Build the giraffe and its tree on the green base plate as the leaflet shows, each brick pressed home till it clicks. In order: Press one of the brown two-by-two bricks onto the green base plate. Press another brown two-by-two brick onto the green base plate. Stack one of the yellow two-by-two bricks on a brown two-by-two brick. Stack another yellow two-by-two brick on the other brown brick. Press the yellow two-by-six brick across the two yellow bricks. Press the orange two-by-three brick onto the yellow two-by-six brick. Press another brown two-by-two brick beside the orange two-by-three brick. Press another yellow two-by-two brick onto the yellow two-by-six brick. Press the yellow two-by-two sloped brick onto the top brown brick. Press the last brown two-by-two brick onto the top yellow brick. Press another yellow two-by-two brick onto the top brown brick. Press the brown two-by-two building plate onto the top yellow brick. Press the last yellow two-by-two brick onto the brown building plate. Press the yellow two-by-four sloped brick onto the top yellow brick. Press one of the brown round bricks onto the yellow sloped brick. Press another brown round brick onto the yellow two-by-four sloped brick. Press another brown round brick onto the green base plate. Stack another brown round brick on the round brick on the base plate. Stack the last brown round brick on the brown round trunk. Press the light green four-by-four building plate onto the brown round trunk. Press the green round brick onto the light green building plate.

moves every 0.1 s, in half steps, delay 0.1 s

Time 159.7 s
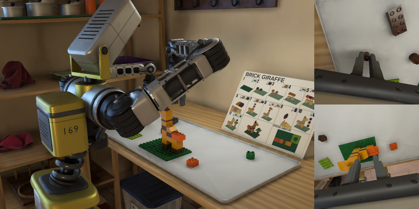C516 R523592558504600503558500419036e540537485 L490622645500600501536501407014e418570636

R589542471503502494505 L525456406498492500500
R589544471503502494500 L525458406498492500500
R587546474505502493505 L525460406500492500500e540474494
R587548474505502493500e515526462 L525460404500492500500
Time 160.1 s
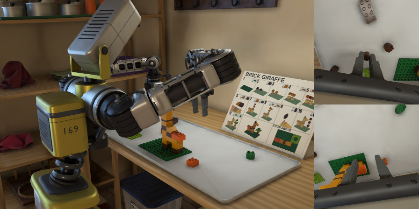C516 R543602551508600506557500418046e545544475 L495612625500600500542500409014e425566635

R587548472505502493500 L525460404498490500500
R587548474503502494500 L525460406498490500500
R585550474503502494500 L525464406500492502500
R583552474505502493500 L525464404500492500500
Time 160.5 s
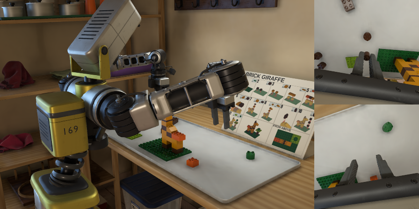C516 R562613545512599508556500417046e548551469 L500603604500600500548500412014e437561632

R583552474505502493500 L525464402498492500500
R576550477505502491500 L525464404498492500500
R566546481505502491500 L525468406500492500500
R544540486 L524472410500492500500
